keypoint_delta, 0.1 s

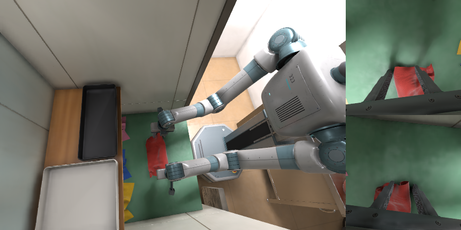R 35 1033 310, -8 100 -4, 99 9 13, 55. L 75 1032 78, -9 100 3, -99 -9 -14, 68. Base. Camera 1850, 11 91 40, 99 -12 0

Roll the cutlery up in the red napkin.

R500500499504501501495500500 L500500500504501500495500499
